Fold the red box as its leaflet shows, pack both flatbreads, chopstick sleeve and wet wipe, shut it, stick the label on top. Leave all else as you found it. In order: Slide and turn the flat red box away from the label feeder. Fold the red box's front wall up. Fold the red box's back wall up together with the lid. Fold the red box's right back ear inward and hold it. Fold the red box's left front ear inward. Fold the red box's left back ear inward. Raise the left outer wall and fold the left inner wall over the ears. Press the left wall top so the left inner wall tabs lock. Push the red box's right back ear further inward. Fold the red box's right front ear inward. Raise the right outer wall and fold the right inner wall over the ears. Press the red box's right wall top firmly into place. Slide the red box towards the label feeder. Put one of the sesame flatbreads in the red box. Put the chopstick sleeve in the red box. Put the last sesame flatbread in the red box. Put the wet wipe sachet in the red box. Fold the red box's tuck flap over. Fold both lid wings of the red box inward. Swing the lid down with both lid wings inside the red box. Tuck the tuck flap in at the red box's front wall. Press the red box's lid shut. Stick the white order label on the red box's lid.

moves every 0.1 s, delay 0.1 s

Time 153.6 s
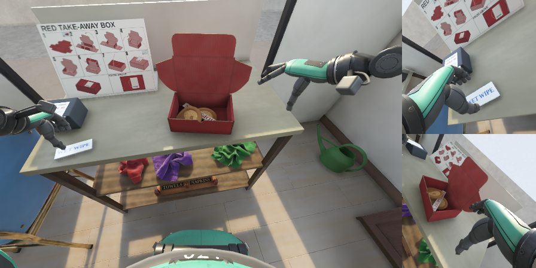C552 R560570349480595523437469571096t515488623i521605624m504606625r487607622l472605602e630532249 L388599329500600499538499407066t515494625i521413625m504413625r488413622l473411609e395581228 E500545

L499531495501501500500
L499532495
L500523498
L500513500
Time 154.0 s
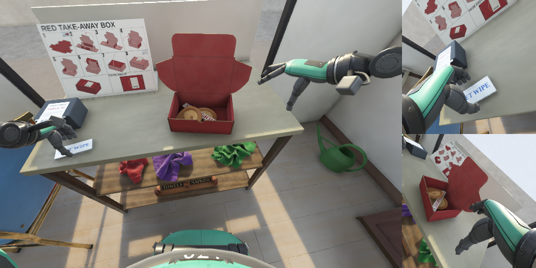C552 R560570349480595523437469571096t515488623i521605624m504606625r487607622l472605602e630532249 L388611328500600500537500407066t515494625i521413625m504413625r488413622l473411609e399584223 E500545

hold
hold
Lt500498500i500503500m500503500r500502500l500504500
Lt500493500i500509500m500508500r500508500l500510500
Lt500489500i500512500m500512500r500511500l500513500
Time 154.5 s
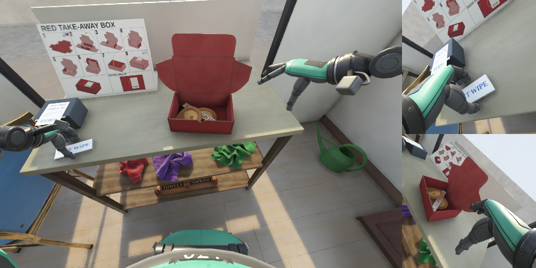C552 R560570349480595523437469571096t515488623i521605624m504606625r487607622l472605602e630532249 L388612328500600500537500407063t515493625i521415625m504415625r488414622l473414609e399585223 E500545

Lt500489500i500512500m500512500r500512500l500513500
Lt500490500i500512500m500512500r500512500l500513500
Lt500490500i500511500m500511500r500512500l500505500
Lt500489500i500506500m500506500r500506500l500504500
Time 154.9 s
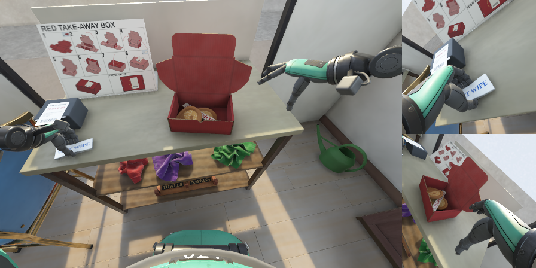C552 R560570349480595523437469571096t515488623i521605624m504606625r487607622l472605602e630532249 L388612328500600500537500407038t515482625i521429626m504429626r488430622l473431609e399585223 E500545

Lt500495499i500502499m500502499r500505499l500503500
Lt501492498i500506499m500504499r500507499l500508500
Lt501488497i499509498m500506498r500508500
Lt501485497i499510498m500506499
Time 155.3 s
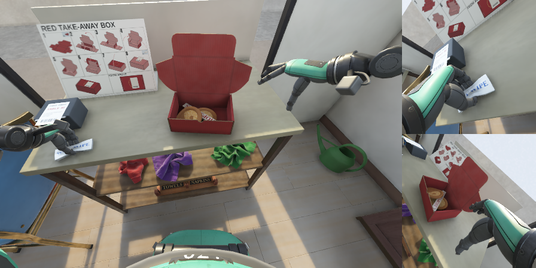C552 R560570349480595523437469571096t515488623i521605624m504606625r487607622l472605602e630532249 L388612328500600500537500407027t515476624i521434625m504435625r488438622l473437609e399585223 E500545

hold
Li500506499m500503500l500501500
Lt500493498i500505499m500503499r500502499l500502500
Lt500493498i500505499m500504499r500503499l500503500
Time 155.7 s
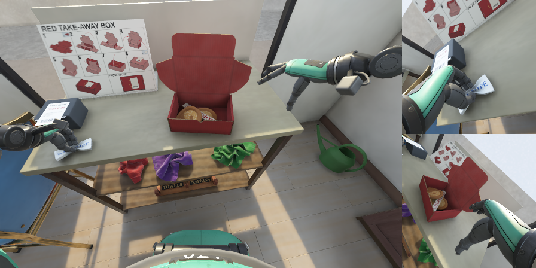C552 R560570349480595523437469571096t515488623i521605624m504606625r487607622l472605602e630532250 L388611328499600500537501407013t516468623i521441624m504439625r488441622l473440609e399585223 E500545

Lt500495499i500504499
Lt500498500i500502500m501502500
Lt500499500r500502500l500501500
Lt500499500l500501500
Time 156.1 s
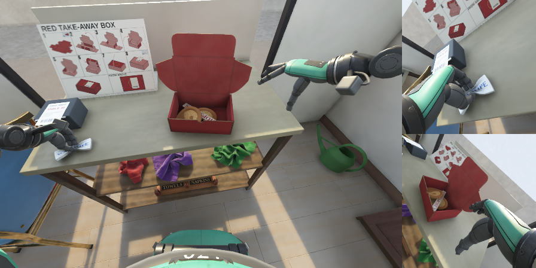C552 R560570349480595523437469571096t515488623i521605624m504606625r487607622l472605602e630532250 L388611328499600500537501407013t516469623i521441625m504440625r487444621l473442609e399585223 E500545

Lt500499500i500502500m500502500r500502500l500501500
Lt500499500i500501500
Lt500499500l500501500
Lr500502500
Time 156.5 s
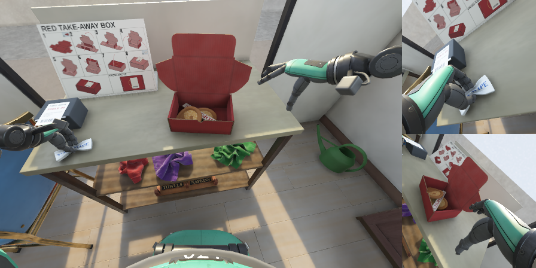C552 R560570349480595523437469571096t515488623i521605624m504606625r487607622l472605602e630532249 L388611328499600501537501407016t516472624i521440625m504440625r487445622l473444609e399585223 E500545

hold
hold
Lt499498500
hold
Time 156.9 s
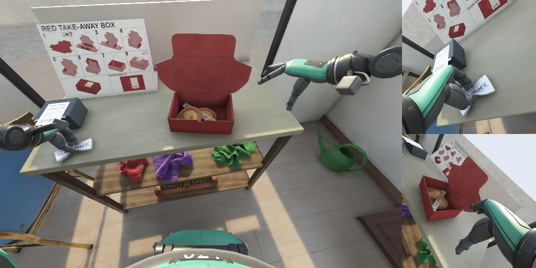C552 R560570349480595523437469571096t515488623i521605624m504606625r487607622l472605602e630532249 L388611328499600501537501407017t516473624i521440625m504441625r487446622l473444609e399585223 E500545

hold
hold
hold
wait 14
L500500499
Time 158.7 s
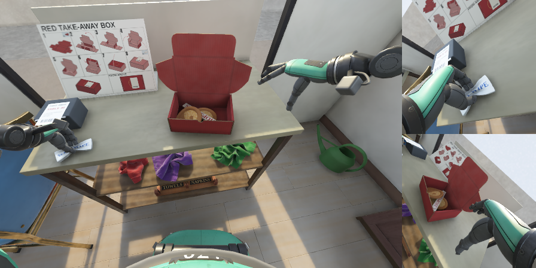C552 R560570349480595523437469571096t515488623i521605624m504606625r487607622l472605602e630532249 L388611328499600501537501407018t515474625i521440625m504441625r487446622l473444609e399585223 E500545

L500496499
L500494499
L500492500
L500490500l500501500
